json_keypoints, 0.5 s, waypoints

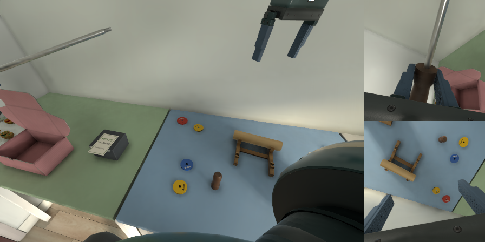R 356 -427 467, 3 4 -100, 9 99 4, 110. L 510 180 463, 99 -3 -10, -10 -24 -97, 31. Base. Head -26 40. Camera 106 -38 578, 69 -34 -64, -45 -90 0
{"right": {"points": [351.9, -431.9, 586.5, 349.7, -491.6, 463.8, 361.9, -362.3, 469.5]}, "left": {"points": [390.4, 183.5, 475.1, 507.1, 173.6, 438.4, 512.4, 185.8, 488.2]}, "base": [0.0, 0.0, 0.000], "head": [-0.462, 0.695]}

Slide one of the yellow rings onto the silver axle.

{"right": {"points": [351.3, -560.4, 482.6, 339.8, -592.8, 350.6, 402.6, -483.5, 382.3]}, "left": {"points": [390.4, 183.5, 475.0, 508.7, 177.2, 453.5, 510.8, 182.2, 473.3]}, "base": [0.0, -0.1, 0.000]}
